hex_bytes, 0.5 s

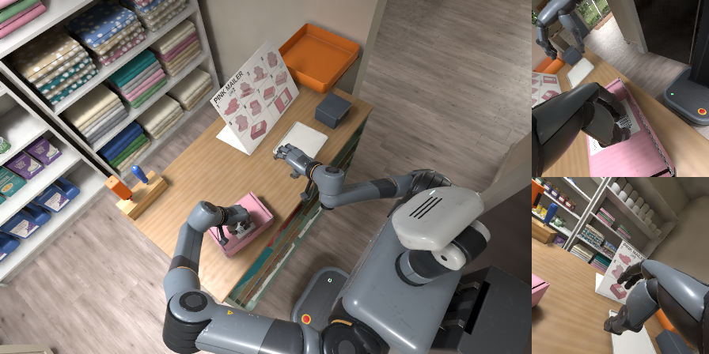R 16 944 552, -33 88 34, -56 -47 68, 70, tips 17 3 123, 27 90 125, 6 90 124, -16 90 121. L -153 1024 345, -7 99 -14, -76 -14 -64, 21, tips 17 -27 124, 25 -65 125, 6 -64 124, -14 -66 121. Base. Camera 1970, -5 88 47, 100 6 0

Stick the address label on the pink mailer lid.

6D086D7F58008008004578008008008008008008008008008008008008319485DE8008008006A18028C280481E7397F18006FA7E07F073A7EC800800800
